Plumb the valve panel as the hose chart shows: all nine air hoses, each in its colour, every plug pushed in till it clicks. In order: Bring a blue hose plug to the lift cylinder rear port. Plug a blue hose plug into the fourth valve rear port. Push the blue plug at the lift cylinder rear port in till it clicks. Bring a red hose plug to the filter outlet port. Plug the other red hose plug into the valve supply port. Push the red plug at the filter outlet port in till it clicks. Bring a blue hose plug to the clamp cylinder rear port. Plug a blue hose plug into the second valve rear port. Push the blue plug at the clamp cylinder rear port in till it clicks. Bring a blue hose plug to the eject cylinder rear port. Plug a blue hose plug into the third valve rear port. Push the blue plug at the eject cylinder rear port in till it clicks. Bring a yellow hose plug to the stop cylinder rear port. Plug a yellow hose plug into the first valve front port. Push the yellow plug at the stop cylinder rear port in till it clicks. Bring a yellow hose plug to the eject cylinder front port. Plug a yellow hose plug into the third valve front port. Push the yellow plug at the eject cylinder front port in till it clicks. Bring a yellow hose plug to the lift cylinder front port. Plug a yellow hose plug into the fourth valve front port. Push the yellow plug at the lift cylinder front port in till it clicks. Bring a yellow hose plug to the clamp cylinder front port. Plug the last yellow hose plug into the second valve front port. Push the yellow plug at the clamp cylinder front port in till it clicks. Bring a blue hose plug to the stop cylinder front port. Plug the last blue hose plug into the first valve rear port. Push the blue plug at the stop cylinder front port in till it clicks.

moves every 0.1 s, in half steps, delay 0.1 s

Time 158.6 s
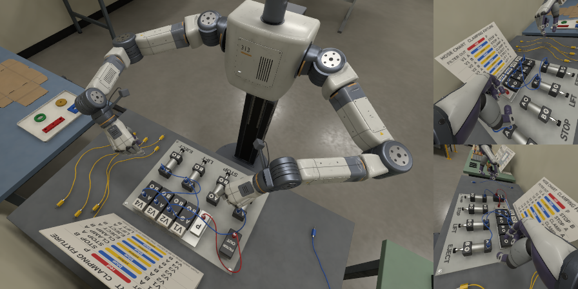C555 R435675367530594516548500412021t515522624i515572625m506544574r490540566l478539559e417635459 L517676325486594531591500542017t517476606i517431608m506456574r490460566l478461559e627638332

hold
hold
Rt500499500i500501500
Rt500492502i500509502
Rt500480501i500522501
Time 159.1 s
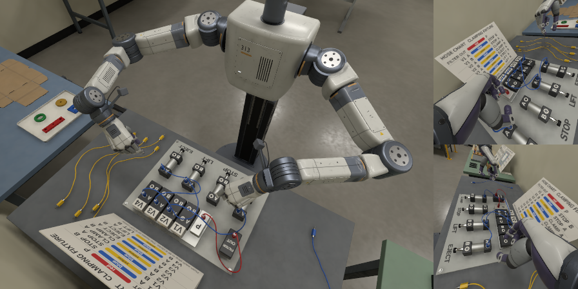C555 R435674367530594517548500412022t515521624i515573625m506544574r490540566l478539559e417634459 L517676325486594531591500542017t517476606i517431608m506456574r490460566l478461559e627638332

Rt500472499i500527499
Rt500475497i500522496
hold
hold
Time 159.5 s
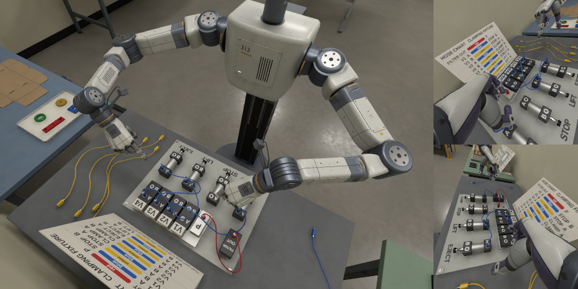C555 R435674367530594517548500412066t515492624i515602625m506544574r490540566l478539559e417634459 L517676325486594531591500542017t517476606i517431608m506456574r490460566l478461559e627638332

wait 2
Li499500501
Lt501504507i498494509
Lt501515516i497481516
Lt500527516i499470513
Lt500530508i501476506
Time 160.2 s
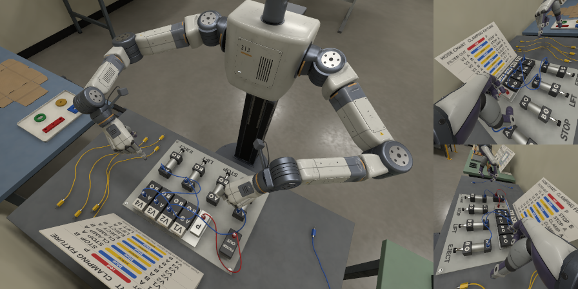C555 R435674367530594517548500412069t515488623i515601625m506544574r490540566l478539559e417634459 L517676325486594531591500542022t517478611i516426615m506456574r490460566l478461559e627638332

Lt498520501i501488500
Lt498509499i501495499
Lt498504499i500497499
hold
